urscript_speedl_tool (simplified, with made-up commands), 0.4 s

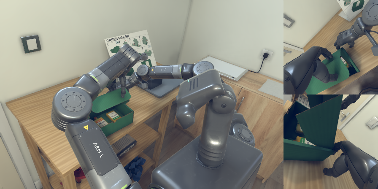R -81 628 840, -24 97 -5, -94 -25 -25, 57, tips 15 11 124, 24 83 125, 6 83 125, -10 40 66, -21 39 60. L -65 487 719, 9 99 -11, 67 -14 -73, 58, tips 15 -10 124, 23 -83 126, 7 -83 125, -10 -41 66, -21 -39 60. Base. Camera 1531, 5 56 82, 100 -9 0

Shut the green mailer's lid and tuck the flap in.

right: speedl(in_tool([0.002, -0.001, -0.002, 0.00, 0.00, 0.00]), a=5)
right: rq_move(103)
right: set_thumb([0.000, 0.000, 0.000])
right: set_index([0.000, 0.000, 0.000])
right: set_middle([0.000, 0.000, 0.000])
right: set_ring([0.000, 0.000, 0.000])
right: set_little([0.000, 0.000, 0.000])
left: speedl(in_tool([0.000, -0.013, 0.072, 0.52, 0.01, 0.00]), a=5)
left: rq_move(104)
left: set_thumb([0.000, 0.000, 0.000])
left: set_index([0.000, 0.000, 0.000])
left: set_middle([0.000, 0.000, 0.000])
left: set_ring([0.000, 0.000, 0.000])
left: set_little([0.000, 0.000, 0.000])
set_base([0.000, 0.000, 0.000])
